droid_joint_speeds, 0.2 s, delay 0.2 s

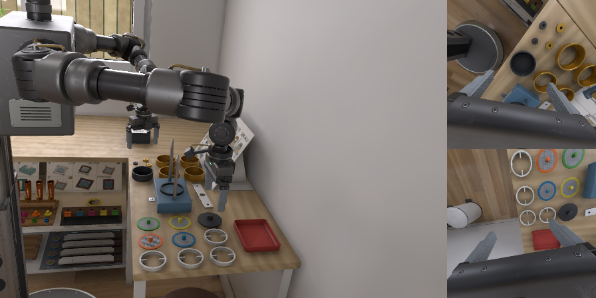R joints 96 39 -109 104 -74 1 154, 508 -292 1007, 0 0 -100, 0 100 0, 110. L joints 81 45 -107 125 -74 -19 98, 385 288 926, 0 0 -100, 94 35 0, 110. Torso joints 848. Base. Camera 162 -1164 1556, 35 85 -39, 94 -32 13

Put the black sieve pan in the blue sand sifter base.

[0.00, 0.00, -0.01, 0.01, 0.01, -0.01, 0.00, 0.00, -0.01, 0.00, -0.01, -0.01, 0.01, -0.01, -0.01, 0.00, -0.089, 0.000, 0.000, 0.00]
